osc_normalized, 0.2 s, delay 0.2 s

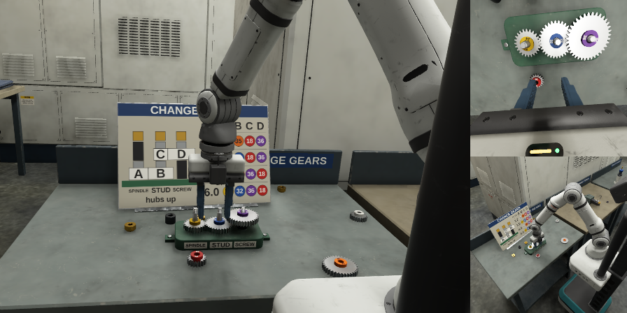R 444 267 960, 0 0 -100, 0 -100 0, 44. Base. Camera -316 355 1306, 95 -16 -28, -15 -99 6

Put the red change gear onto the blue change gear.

[-0.024, 0.027, -0.096, 0.000, 0.000, 0.000, 0.20, 0.000, 0.000, 0.000]
